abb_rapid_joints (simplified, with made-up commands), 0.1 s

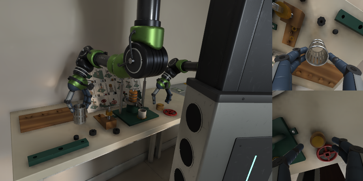R joints -17 10 71 41 -80 87, 480 -25 877, 0 0 -100, 22 -97 0, 76, tips 0 -47 146, 12 46 147, -12 46 147. L joints 33 -11 102 -39 -100 -78, 289 436 924, 0 0 -100, -74 67 0, 50, tips 0 34 145, 12 -34 147, -12 -33 147. Torso joints 816. Base. Camera -403 313 1242, 93 -18 -31, -17 -98 8
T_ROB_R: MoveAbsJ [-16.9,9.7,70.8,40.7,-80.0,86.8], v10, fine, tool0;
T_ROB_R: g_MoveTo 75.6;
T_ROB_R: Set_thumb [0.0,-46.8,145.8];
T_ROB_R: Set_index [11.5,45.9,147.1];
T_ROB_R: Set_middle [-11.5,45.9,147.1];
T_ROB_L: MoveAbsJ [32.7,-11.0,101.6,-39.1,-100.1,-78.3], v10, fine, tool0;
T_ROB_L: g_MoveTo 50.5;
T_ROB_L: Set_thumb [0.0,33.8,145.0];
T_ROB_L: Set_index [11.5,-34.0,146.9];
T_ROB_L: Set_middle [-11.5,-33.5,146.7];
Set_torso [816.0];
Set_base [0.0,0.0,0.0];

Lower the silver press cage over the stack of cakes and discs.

T_ROB_R: g_MoveTo 76.2;
T_ROB_R: Set_thumb [0.0,-46.8,146.0];
T_ROB_R: Set_index [11.5,46.7,146.9];
T_ROB_R: Set_middle [-11.5,46.7,146.9];
T_ROB_L: MoveAbsJ [25.3,-11.1,108.8,-40.3,-103.9,-85.2], v300, fine, tool0;
T_ROB_L: g_MoveTo 36.0;
T_ROB_L: Set_thumb [0.0,23.4,143.3];
T_ROB_L: Set_index [11.5,-25.1,145.6];
T_ROB_L: Set_middle [-11.5,-24.5,145.3];
Set_base [0.2,0.0,0.0];
